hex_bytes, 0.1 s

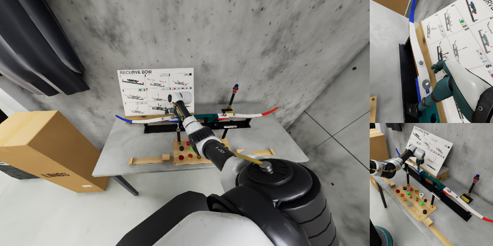R -90 622 650, 3 100 5, -83 -1 56, 96, tips 16 -12 123, 23 103 125, 6 98 126, -10 40 66, -22 39 59. Base. Head -34 47. Camera 756, 0 73 68, 100 0 0

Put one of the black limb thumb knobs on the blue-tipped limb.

800800800800800800000800800800800800800800800800800800800800800800800800800800800
